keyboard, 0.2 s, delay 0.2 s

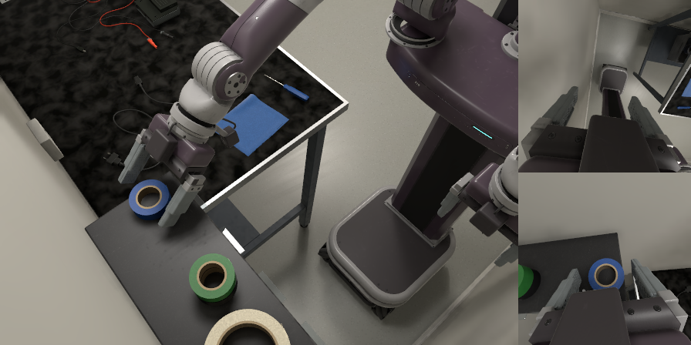R -189 584 299, -55 65 -52, -69 0 72, 94. L 307 617 249, 0 100 0, -64 0 77, 94. Camera 606, -3 86 50, 100 3 0

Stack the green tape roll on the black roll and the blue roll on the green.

R> w1 x43
